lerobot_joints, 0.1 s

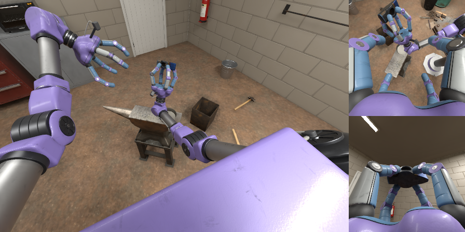R joints 33 -7 41 -16 106 47, 729 -271 408, 34 -37 86, -18 -93 -33, 52, tips 0 -37 177, 34 0 177, -1 35 177, -38 0 178. L joints 70 -8 45 110 -151 124, 716 -23 470, -20 -68 -71, -78 -33 54, 150, tips 0 85 179, 85 0 179, 0 -85 179, -85 0 179. Camera 89 -32 823, 56 -26 -79, -42 -91 0
{"right_j1.pos": 32.6, "right_j2.pos": -7.2, "right_j3.pos": 40.5, "right_j4.pos": -15.9, "right_j5.pos": 105.7, "right_j6.pos": 46.9, "right_grip.pos": 27, "right_thumb_x.pos": 0.0, "right_thumb_y.pos": -37.1, "right_thumb_z.pos": 177.4, "right_index_x.pos": 34.2, "right_index_y.pos": 0.0, "right_index_z.pos": 177.0, "right_middle_x.pos": -1.3, "right_middle_y.pos": 35.0, "right_middle_z.pos": 177.1, "right_ring_x.pos": -38.0, "right_ring_y.pos": 0.3, "right_ring_z.pos": 177.8, "left_j1.pos": 70.1, "left_j2.pos": -8.4, "left_j3.pos": 44.5, "left_j4.pos": 109.7, "left_j5.pos": -151.5, "left_j6.pos": 124.2, "left_grip.pos": 77, "left_thumb_x.pos": 0.0, "left_thumb_y.pos": 84.8, "left_thumb_z.pos": 178.7, "left_index_x.pos": 85.1, "left_index_y.pos": 0.0, "left_index_z.pos": 178.8, "left_middle_x.pos": 0.3, "left_middle_y.pos": -85.1, "left_middle_z.pos": 178.6, "left_ring_x.pos": -85.0, "left_ring_y.pos": -0.4, "left_ring_z.pos": 179.1}

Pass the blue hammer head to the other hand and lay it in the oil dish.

{"right_j1.pos": 35.8, "right_j2.pos": -9.3, "right_j3.pos": 38.7, "right_j4.pos": -4.1, "right_j5.pos": 107.2, "right_j6.pos": 45.6, "right_grip.pos": 19, "right_thumb_x.pos": -1.0, "right_thumb_y.pos": -14.3, "right_thumb_z.pos": 166.1, "right_index_x.pos": 8.2, "right_index_y.pos": 1.7, "right_index_z.pos": 164.0, "right_middle_x.pos": 1.8, "right_middle_y.pos": 8.8, "right_middle_z.pos": 164.7, "right_ring_x.pos": -4.9, "right_ring_y.pos": -6.5, "right_ring_z.pos": 159.9, "left_j1.pos": 70.0, "left_j2.pos": -8.4, "left_j3.pos": 44.7, "left_j4.pos": 109.9, "left_j5.pos": -151.7, "left_j6.pos": 124.4, "left_grip.pos": 77, "left_thumb_x.pos": 0.0, "left_thumb_y.pos": 85.2, "left_thumb_z.pos": 178.7, "left_index_x.pos": 85.0, "left_index_y.pos": 0.1, "left_index_z.pos": 178.9, "left_middle_x.pos": 0.3, "left_middle_y.pos": -84.8, "left_middle_z.pos": 178.6, "left_ring_x.pos": -85.5, "left_ring_y.pos": -0.1, "left_ring_z.pos": 178.7}
